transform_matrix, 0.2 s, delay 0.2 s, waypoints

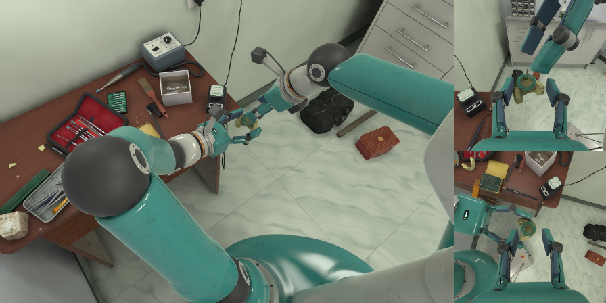R 453 164 235, 22 42 -88, 89 -45 1, 45. L 441 185 182, 67 -70 -24, -72 -69 0, 61. Camera 11 202 802, 48 3 -88, 13 -99 4
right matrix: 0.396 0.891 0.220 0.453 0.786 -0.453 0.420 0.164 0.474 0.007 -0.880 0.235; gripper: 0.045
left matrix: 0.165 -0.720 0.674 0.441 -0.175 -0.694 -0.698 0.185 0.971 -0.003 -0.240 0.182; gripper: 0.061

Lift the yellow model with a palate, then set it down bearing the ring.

right matrix: 0.399 0.892 0.212 0.448 0.789 -0.452 0.416 0.154 0.467 0.001 -0.884 0.251; gripper: 0.093
left matrix: 0.163 -0.718 0.677 0.442 -0.174 -0.696 -0.696 0.186 0.971 -0.004 -0.238 0.182; gripper: 0.051
